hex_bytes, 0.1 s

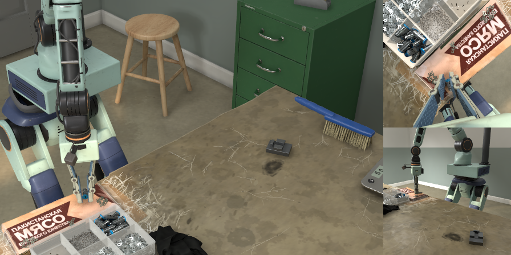R -274 1100 1308, 1 100 -5, -98 0 -17, 15. Camera 1144, 1 56 83, 100 -1 0

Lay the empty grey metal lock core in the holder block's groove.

7EA7887678027FF7F0F0D
